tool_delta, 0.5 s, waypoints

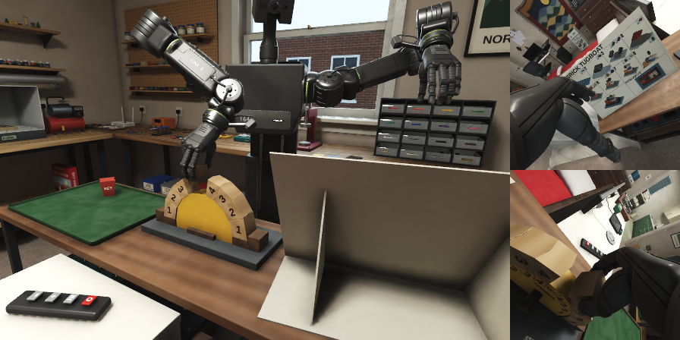R -133 189 654, -21 97 12, -49 1 -87, 40, tips 12 12 104, 20 65 105, 5 64 106, -9 34 49, -18 34 44. L 378 12 648, 0 100 0, 25 0 97, 81, tips 13 10 103, 18 -89 104, 3 -89 105, -11 -90 102, -24 -88 86. Base. Camera 353, 0 27 96, 100 -2 0

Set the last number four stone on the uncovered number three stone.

R500500504499500500485t501508499i500497500m500496499r500500500l500500500 L501500499 B500500500
